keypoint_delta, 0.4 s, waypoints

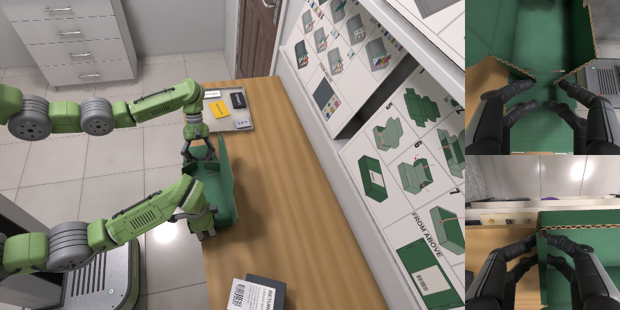R -47 836 322, 17 98 4, -20 -1 98, 4, tips 18 -10 144, 18 10 143, -18 9 143, -18 -10 144. L -90 834 576, 11 84 -53, -98 0 -20, 39, tips 18 33 146, 18 -22 144, -18 -15 141, -18 14 140. Base. Camera 862, 3 81 59, 100 -4 0

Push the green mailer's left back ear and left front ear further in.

R500500500499500505501500496t500510495i500486494m500485494r500523486 L500500499526500506475500496t500485496i500510498m500503501r500498501 B500500500
